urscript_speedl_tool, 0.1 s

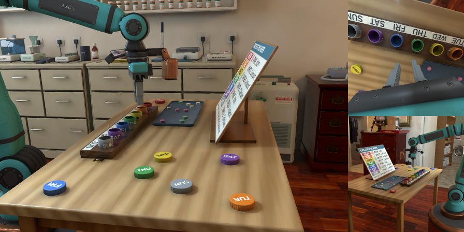R -117 219 1014, 0 100 -1, -24 1 97, 30. Camera 1091, -1 26 96, 100 3 0

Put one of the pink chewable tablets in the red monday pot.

speedl(in_tool([-0.135, 0.182, -0.004, 0.05, -0.02, 0.28]), a=5)
rq_move(186)
